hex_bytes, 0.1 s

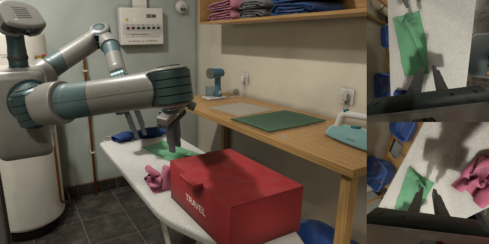R -39 416 1206, 6 95 31, -50 30 -81, 30. L -194 416 1375, 29 96 1, -77 24 -59, 29. Base. Camera 1369, 0 25 97, 100 2 0

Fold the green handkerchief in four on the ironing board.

80B7E97F97DE7F17CBC4280B7F18037E07F483BC57800800800
